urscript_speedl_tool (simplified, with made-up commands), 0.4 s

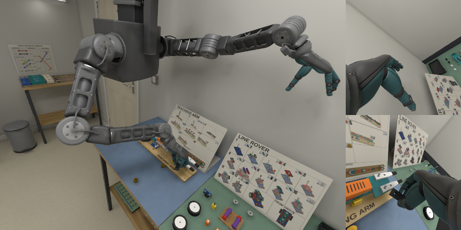R 92 613 609, -1 100 1, 97 1 -25, 18, tips 15 29 125, 24 62 125, 6 62 125, -10 41 58. L 508 139 544, 25 96 14, -84 14 53, 96, tips 15 12 123, 21 -106 124, 4 -106 125, -13 -107 122. Base. Camera 1591, 5 47 88, 100 -10 0

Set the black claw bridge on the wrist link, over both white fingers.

right: speedl(in_tool([0.152, 0.048, -0.021, -0.01, 0.03, 1.00]), a=5)
right: rq_move(248)
right: set_thumb([0.000, 0.000, 0.000])
right: set_index([0.000, 0.000, 0.000])
right: set_middle([0.000, 0.000, 0.000])
right: set_ring([0.000, 0.000, 0.000])
left: speedl(in_tool([0.000, 0.000, 0.000, 0.00, 0.00, 0.00]), a=5)
left: rq_move(0)
left: set_thumb([0.000, 0.000, 0.000])
left: set_index([0.000, 0.000, 0.000])
left: set_middle([0.000, 0.000, 0.000])
left: set_ring([0.000, 0.000, 0.000])
set_base([0.000, 0.000, 0.000])
